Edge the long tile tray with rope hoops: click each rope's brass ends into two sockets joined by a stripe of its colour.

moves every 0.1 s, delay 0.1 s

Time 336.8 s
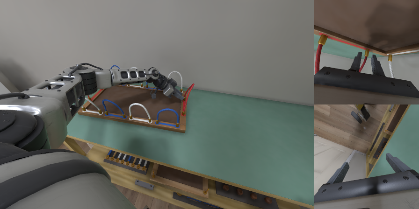C541 R595561242500600500465500594110e592477176 L532596383575566507491500600028e435543336 E535541

L479474498499500512500
L479472498498500515500
L479471498498500516500
L479472499498500517500
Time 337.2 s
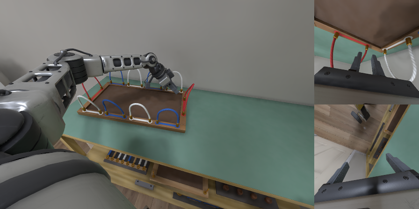C541 R595561242500600500465500594110e592477176 L523584383561579506491500600028e432533336 E535541

L482475499499500515500
L486479499499500512500
L490486499499501509500
L494492499499501506500
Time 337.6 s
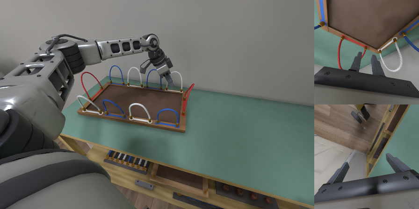C541 R595561242500600500465500594110e592477176 L516575382545589504491500600028e433526337 E535541

L498497499
hold
hold
L500495501500500502540e503493500
